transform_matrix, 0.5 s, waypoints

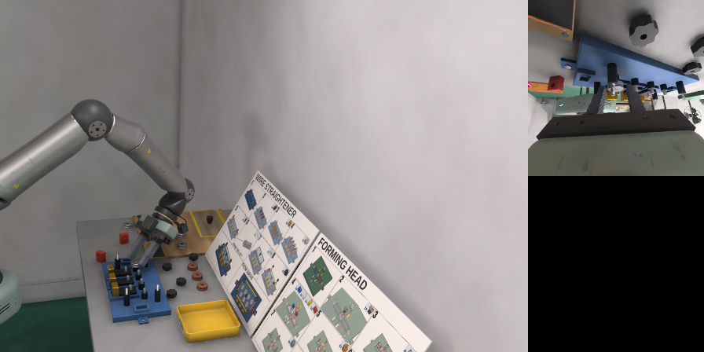R 324 -307 42, -65 27 -71, -37 -93 -1, 37. Base. Camera -945 -993 807, 91 25 -33, 29 -96 7
matrix: 0.663 -0.372 -0.650 0.324 -0.255 -0.928 0.271 -0.307 -0.704 -0.014 -0.710 0.042; gripper: 0.037
base: 0.000 0.000 0.000

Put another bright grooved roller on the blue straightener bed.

matrix: 0.863 0.188 -0.470 0.400 0.207 -0.978 -0.012 -0.333 -0.462 -0.087 -0.883 0.054
